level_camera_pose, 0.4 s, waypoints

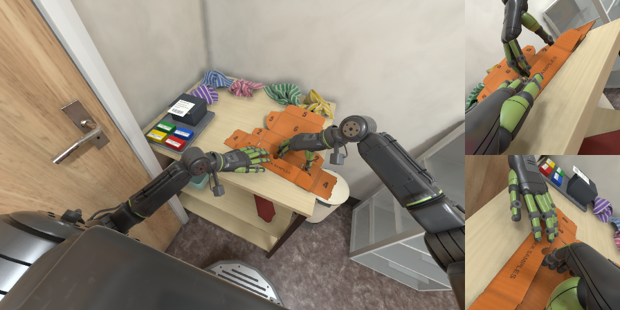R 217 505 373, 0 100 0, -86 0 51, 85, tips 15 -1 126, 21 98 126, 4 100 125, -12 101 121, -28 99 105. L 45 553 354, 26 95 15, -86 30 -41, 30, tips 56 -104 74, 27 -143 97, 2 -156 96, -18 -148 93, -40 -123 85. Base. Camera 1334, 0 78 63, 100 0 0
R554626343500600500414500551085t500500500i500500500m500500500r500500500l500500500 L511638339526595515414530459030t500500500i500500500m500500500r500500500l500500500 B500500500

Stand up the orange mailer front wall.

R562619342496600504418494557040t501520497i500486500m500492500r500492500l500496502 L511641338523597512413526458029t500500499m498503506r501510511l499501501
